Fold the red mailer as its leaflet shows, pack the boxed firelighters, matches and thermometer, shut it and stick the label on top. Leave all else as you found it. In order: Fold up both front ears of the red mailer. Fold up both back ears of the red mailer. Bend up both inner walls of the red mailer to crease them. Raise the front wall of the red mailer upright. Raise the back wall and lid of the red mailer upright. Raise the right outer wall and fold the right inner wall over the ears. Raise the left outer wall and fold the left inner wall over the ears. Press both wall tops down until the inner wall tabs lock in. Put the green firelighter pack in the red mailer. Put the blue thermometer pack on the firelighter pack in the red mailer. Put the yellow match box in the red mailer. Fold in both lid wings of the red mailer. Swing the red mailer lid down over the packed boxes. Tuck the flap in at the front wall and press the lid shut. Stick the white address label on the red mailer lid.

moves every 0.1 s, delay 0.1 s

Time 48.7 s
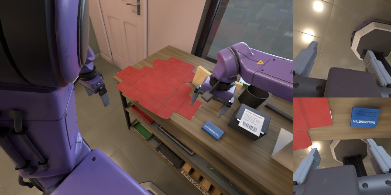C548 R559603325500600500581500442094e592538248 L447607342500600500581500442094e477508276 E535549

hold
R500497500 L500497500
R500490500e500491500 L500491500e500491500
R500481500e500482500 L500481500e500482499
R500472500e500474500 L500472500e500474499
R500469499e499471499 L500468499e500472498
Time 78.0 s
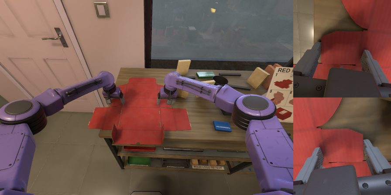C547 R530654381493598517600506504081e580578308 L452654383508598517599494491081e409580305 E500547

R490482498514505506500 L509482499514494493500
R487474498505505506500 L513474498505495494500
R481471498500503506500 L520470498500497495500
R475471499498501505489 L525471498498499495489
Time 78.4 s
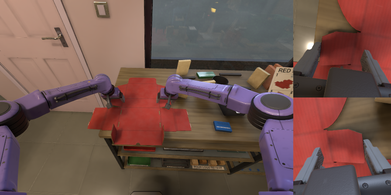C547 R527647381491594532599510498081e588572305 L455647383511594532599490497081e401574300 E500547

R471475499499500505500 L530475499499500495500e508492504
R465482499499499506485 L536482498499501493485e509497505
R470488502500500507500 L530488501499500493500e508499504
R471491502500500508486 L530492500500500492486e507502504
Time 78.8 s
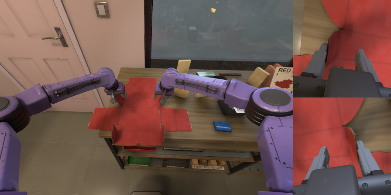C547 R518640380486594531599516498056e584569305 L464639382516594531599484497057e403572300 E500547

R471498500500500510500 L530499498500500490500
R471506500501500511488 L530507498500500489488
R474518500501500513500e497520503 L526517499500500487500
R478525501501500514500e502525501 L522525500500500486500
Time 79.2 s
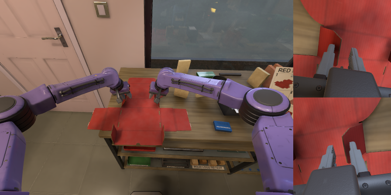C547 R508641381475591532596527498030e581572307 L474641382527591531596473498031e405574302 E500547

R484529501500500514500e505528499 L516529500500501486500e499517499
R489529500500500513500e505526498 L511528500500500487500e497525498
R494521500500500509500 L506521500500500491500
R498510500 L502511499500500496500
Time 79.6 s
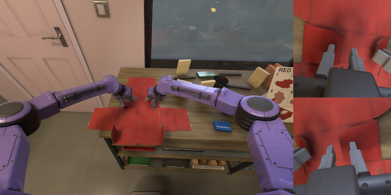C547 R504650381462587532591541498030e582581306 L478649381540587530591459497031e405582302 E500547

R501493500500500498500 L498493500500500502500
R503479500500500493500 L496479500499500508500
R507462500500500488500 L493462501500500512500
R512452497499500486500e497467500 L488452497500500513500e501469500
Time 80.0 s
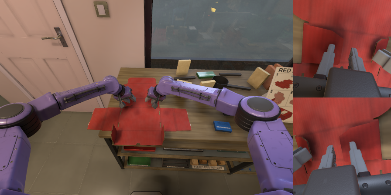C547 R505645381466589532593536498030e582576306 L477645381535589530593464497031e405578301 E500547

R523456483496498488500e512470494 L476456484497502512500
R536468470493497490500e528476488 L462468471493503510500
R551484461490496492500e542484482 L447484464490504509500
R561496459489495492540e546489478 L438496462489504508540
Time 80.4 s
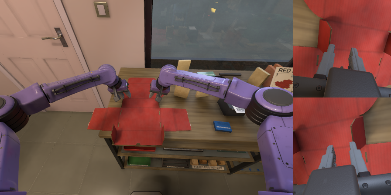C547 R515633373477594526597524499030e589568303 L467633374524594525597476496031e399570298 E500547

R568505460488495492540e546497476 L432505463488505508540
R569511462487495492540 L429511465488505508540
R568518463487495492511 L430519467488505508516
R564525466487495492500 L435525469488505508500
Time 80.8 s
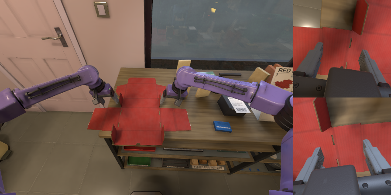C547 R537635361484598512599516501080e604567295 L444635363517598512599484493080e387570289 E500547

R555530471489496493500e525510482 L445531474489504508500e484510483
R543531477490497494500 L457531479491504506500
R527523485 L472524487494502504500
hold
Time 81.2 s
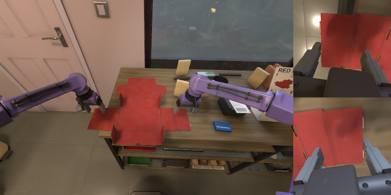C547 R552645352490600501599510504080e610570290 L428645355510600501599490490080e382573284 E500547

R504504497499499499500
hold
hold
hold
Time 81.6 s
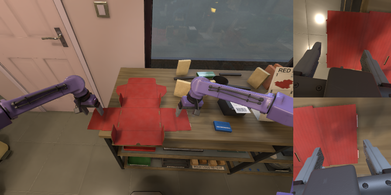C547 R553646352491600500600509505080e611570290 L427646355509600500599491491080e382573283 E500547

R499509499 L501509497
R498518498500499500500 L502518494
R498525498 L502525494
R498524500 L502525497
R496518500 L504518499
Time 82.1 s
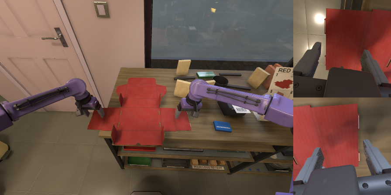C547 R553651351491600500599509505080e610572291 L428651354509600500599491491080e382575284 E500547

R495511500 L506511500
R493505499 L507505500
R492503499e497505503 L508502500
R491503499502501501500 L506500500503499500500
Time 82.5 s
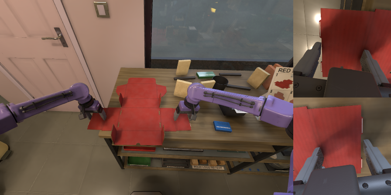C547 R552655352492600500600508506081e608573292 L429655354509600500599491491080e383576285 E500547

R492502500506501502500 L505499500506499499500
R492501499514501503500 L504498500514499498500e485504482
R492498499520501505500 L504496500520498497500e479506473
R492494499524503506500 L504492500524497496500
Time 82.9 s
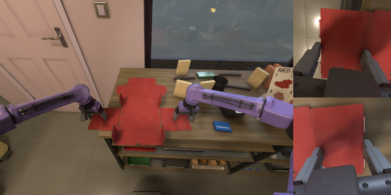C547 R552655352494599509600505505081e611573289 L430655354508599509599492492081e379576281 E500547

R491489498523505507500 L506487500523495495500
R489480498515506507500 L509479499515495495500
R486472498505505506500 L514472498506495495500
R479468499500503506500 L521467499500497495500
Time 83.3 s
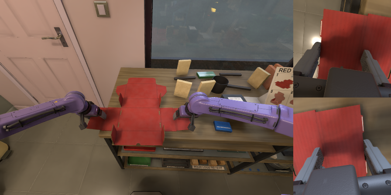C547 R550650351492594532600509500081e617572283 L430650354510594532600491496081e374576272 E500547

R475468500498501506471 L525469499498499495471
R480473500499500506500e497494502 L520474500499501494500
R486480500499500508460 L514481499499501492460
R497489502500500506468 L502489501500501494468
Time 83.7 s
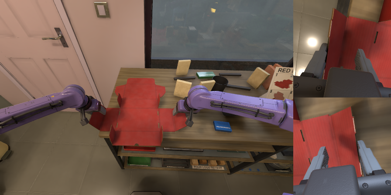C547 R544640351488594531599513498038e616568284 L436640353513594531599487498037e375573274 E500547

L499493500500500497500
hold
R500499499500500501479 L501499500500500500480
R499500500500500500500
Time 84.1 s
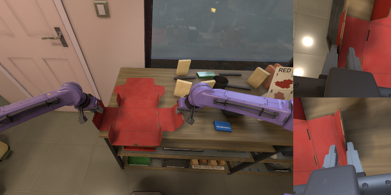C547 R544638351484594531598517498006e617569283 L436637353517594531599483498007e374573272 E500547

hold
hold
R497497500 L502497500
R491480500500500498500 L509480500500500502500
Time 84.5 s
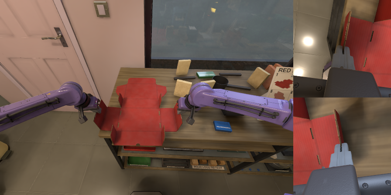C547 R544638351485594531599517499002e617568283 L436637353516594531599483498002e374573272 E500547

R482461500500500495500 L518461499500500505500
R467451500500500492500e472470521 L533451499500501508500e516478523
R454453500500500492500e460468528 L545453499500501508500e525475532
R445464501500500492500e450470532 L555465499500501509500e534475538
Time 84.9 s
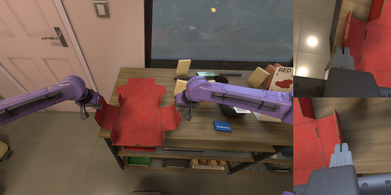C547 R538626351492595531600509498002e609560289 L442626353509595531600491499002e379566279 E500547

R442476502500500493500e446475530 L557476500500501508500e538476539
R456488501500500495500 L544488499
R474493500500500498540 L526493499500501502540
R492491500500500500540 L508490499500501500540
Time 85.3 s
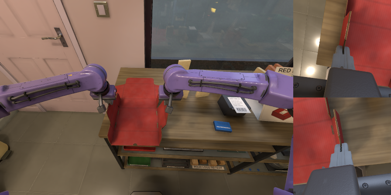C547 R522618351501595531600499499002e594553296 L459618353500595531600501499002e390560289 E500547

R501486497499498501540 L501485499500503499540
R503488480496488498518 L511489500501513498540
R501496460493476494500e512500493 L527499500501525498540
R499503447490464490500e511503495 L538510500502537498540
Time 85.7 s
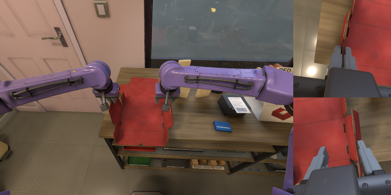C547 R521615348500596529600498505060e596551295 L461615353503595532600500491038e390559289 E500547

R498506443487457487490e507505498 L541516500502544498540e506523512
R498507443486453486500e501504501 L536524500503548497540e503529510
R497508443485451486500e497503503 L530530500503549497513e502533508
R496511444485451486500e493504506 L523536500503549497500e502534507
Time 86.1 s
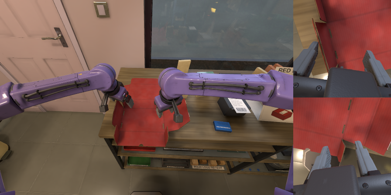C547 R521616332502598518588490545050e598552294 L473619353518594528587499451091e392565292 E500547

R497515446485451486500e488506509 L519539499503549497500e504534507
R498524450486451486500e483511513 L517542500502549497500e507534507
R499532455486452486500e480516516 L515543500502549497500e512534509
R499540462487457487500e478522518 L514545500502545497500e516533510
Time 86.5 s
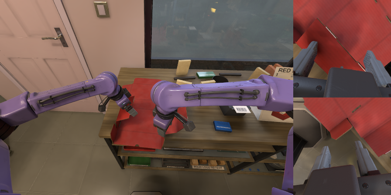C547 R520622312513599504541491591050e594556299 L481633353535592514540499408094e394578296 E500547

R499542468489464489500e479525517 L513543500502539497500e518530510
R500531479493477493500 L510530499502526498500
R500516489496488497500 L506517499501514499500
hold
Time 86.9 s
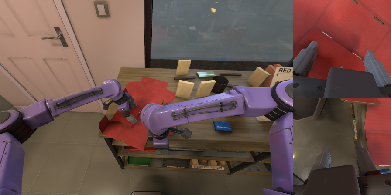C547 R519634302524597500503499600050e588562303 L485645352541591501500501400094e399586298 E500547

hold
R500500500
hold
R496493506500501502500
